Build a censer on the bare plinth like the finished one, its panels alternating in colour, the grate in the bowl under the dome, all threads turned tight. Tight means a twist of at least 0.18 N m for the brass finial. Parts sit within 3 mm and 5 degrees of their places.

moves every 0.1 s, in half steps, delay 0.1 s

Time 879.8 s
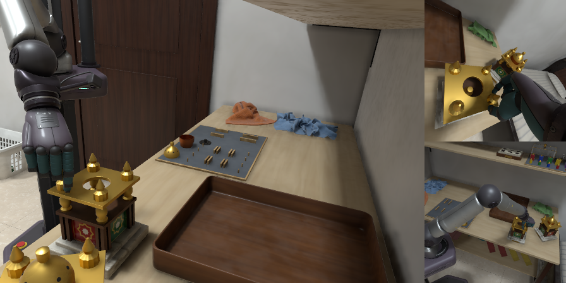C523 R436581374500600500555500416014t507526624i523567626m507544571r490540564l478540556e370476448

Rt496509500i503492499
Rt504511499i496489498
Rt509513498i493487496
Rt511508499i494490497
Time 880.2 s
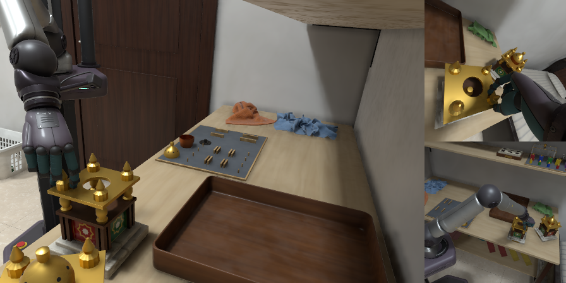C523 R436581374500600500555500416002t501535624i529559625m507544571r490540564l478540556e370476448

Ri495491497
Rt511507498i495491496
Rt511508498i494491496
Rt512508497i494491496
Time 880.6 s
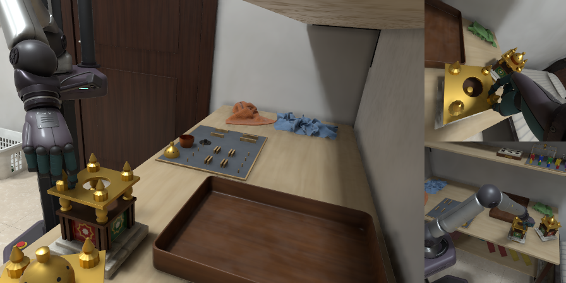C523 R436581374500600500555500416003t504534624i527559625m507544571r490540564l478540556e370476448

Rt512509497i493491496
Rt512510497i494490496
Rt511511497i495489496
Rt510512496
